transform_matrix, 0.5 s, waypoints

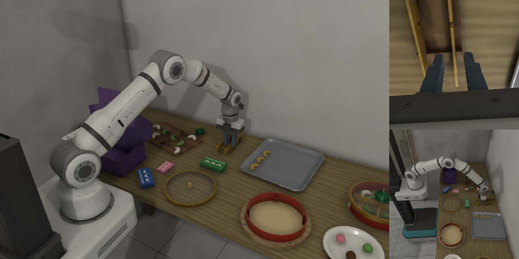R 694 -195 45, 1 0 -100, -2 -100 0, 26. Base. Camera -420 -696 835, 74 45 -51, 50 -87 -4
matrix: 1.000 -0.016 0.010 0.694 -0.016 -1.000 0.005 -0.195 0.010 -0.005 -1.000 0.045; gripper: 0.026
base: 0.000 0.000 0.000

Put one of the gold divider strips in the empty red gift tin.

matrix: 1.000 -0.016 0.011 0.694 -0.016 -1.000 0.004 -0.195 0.011 -0.004 -1.000 0.032
